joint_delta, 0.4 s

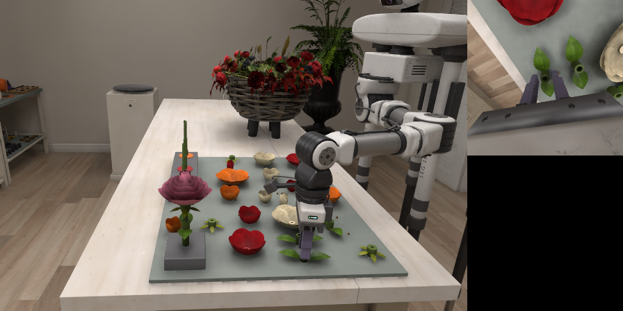R joints -79 92 90 74 -92 -90 29, 698 417 940, 0 0 -100, -39 -92 0, 28. Torso joints 670. Base. Camera 1053 999 1381, -29 -90 -33, -96 29 4

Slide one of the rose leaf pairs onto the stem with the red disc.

R500510513500487510500500 T499 B500500500
